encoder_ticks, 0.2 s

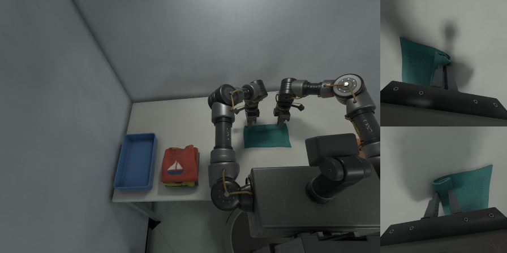R joints 102 1 -126 73 -62 34 74, 548 -84 20, -22 0 -97, -97 2 22, 23. L joints 103 1 -127 74 -62 34 72, 547 87 28, -23 0 -97, 97 -2 -23, 6. Torso joints 634. Base. Camera -127 278 1074, 55 13 -83, 1 -99 -14
3207,2058,610,2879,1343,2433,2887,23,3218,2062,608,2888,1338,2439,2863,6,634,0,0,2048

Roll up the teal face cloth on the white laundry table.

3205,2061,612,2886,1344,2427,2891,18,3218,2061,608,2887,1338,2440,2862,7,634,0,0,2048
